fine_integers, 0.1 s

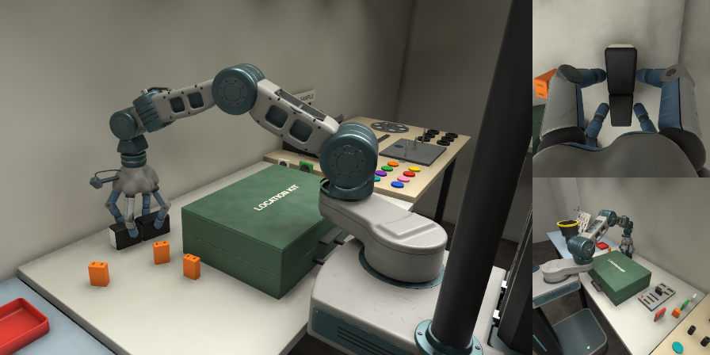R 692 110 51, 0 0 -100, 55 -83 0, 73, tips 0 -46 158, 46 0 157, 0 47 158, -46 0 157. Base. Camera -92 680 563, 53 -76 -38, -81 -58 4
69235,11025,5112,-30075,-9027,73,7337,0,-4581,15770,4615,0,15706,0,4656,15785,-4592,0,15726,0,0,0

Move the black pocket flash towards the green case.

69238,11006,5136,-30072,-9025,63,6263,0,-3981,15770,4215,0,15806,0,4056,15785,-4092,0,15826,13,2,-2
